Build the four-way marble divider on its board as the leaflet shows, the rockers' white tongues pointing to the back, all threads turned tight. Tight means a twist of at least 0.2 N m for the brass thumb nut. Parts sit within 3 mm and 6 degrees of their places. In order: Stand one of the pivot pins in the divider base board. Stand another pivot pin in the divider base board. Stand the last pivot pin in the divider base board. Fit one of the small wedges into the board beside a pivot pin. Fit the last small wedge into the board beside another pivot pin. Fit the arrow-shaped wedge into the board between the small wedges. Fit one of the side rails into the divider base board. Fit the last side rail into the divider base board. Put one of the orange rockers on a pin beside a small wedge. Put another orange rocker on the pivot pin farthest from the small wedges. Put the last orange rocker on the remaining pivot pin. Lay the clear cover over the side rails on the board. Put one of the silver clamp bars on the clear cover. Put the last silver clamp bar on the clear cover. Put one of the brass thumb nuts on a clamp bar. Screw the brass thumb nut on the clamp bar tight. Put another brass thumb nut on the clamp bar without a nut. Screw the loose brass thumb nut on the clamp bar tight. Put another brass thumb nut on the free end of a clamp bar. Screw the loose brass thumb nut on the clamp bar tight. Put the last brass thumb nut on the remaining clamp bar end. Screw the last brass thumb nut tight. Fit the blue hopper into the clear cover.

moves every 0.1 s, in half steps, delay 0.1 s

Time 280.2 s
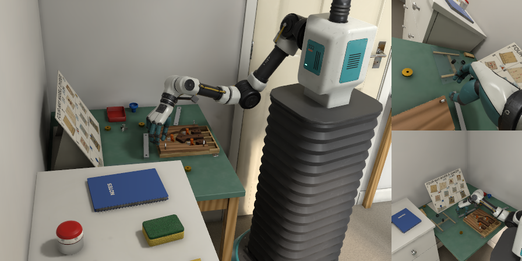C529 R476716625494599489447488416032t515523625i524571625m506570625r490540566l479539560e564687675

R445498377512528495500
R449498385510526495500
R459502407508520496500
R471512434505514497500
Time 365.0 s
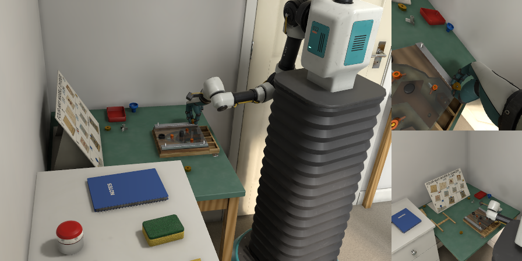C529 R511724685500600500445500584013t512532624i524556624m504564626r490543556l478542551e602680690

R509496505501490498500t502522492i498492497m501485494
R509496505501476498500t499500500i500499500m501500500
R508496507501438498500t499498500i500502500m501502500
R506496506500404500500t498497499i500503499m500504500
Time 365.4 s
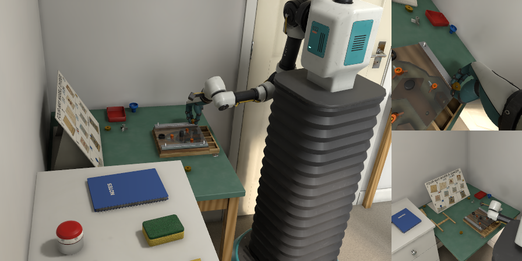C529 R511724685500600500437500577016t514530624i525558625m505565626r490543556l478542551e603679692

R507496504502382501500t498494499i500509499m500508499r500499502l500499501
R504496501500378500500i500510500m501505500r501496504l501498505
R503496497500378500500t501497500i499509500m501501499r500499505l500499503
R501496492497386501500t502500501i498505501m501498500r500499503l501498504
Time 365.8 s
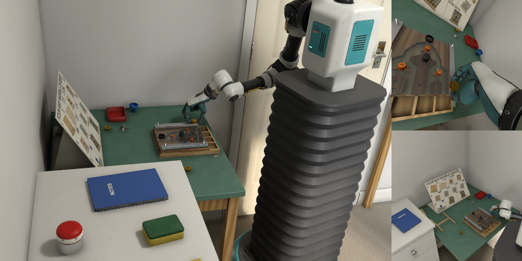C529 R512724686501600501401501511031t513524624i525568625m505571626r490541559l478540554e609672714

R501496492497422501500i499500501r500501504l501498503
hold
R500494494497492501500t501501500i500498500r500501503l500500502
Rr500500502
